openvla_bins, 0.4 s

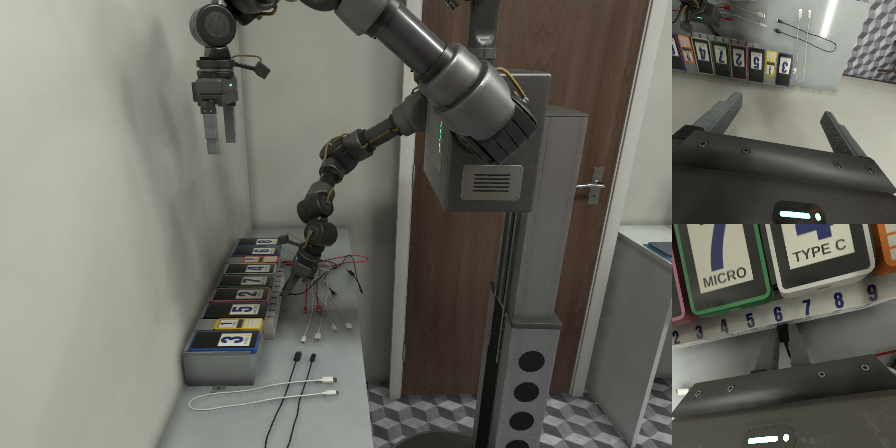R -147 197 1393, -50 82 29, -1 -34 94, 15. L -221 -160 919, 1 94 34, -6 34 -94, 110. Base. Camera 1502, 0 -94 -34

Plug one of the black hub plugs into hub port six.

128 128 128 128 128 128 0 128 128 128 128 128 128 255 128 128 128
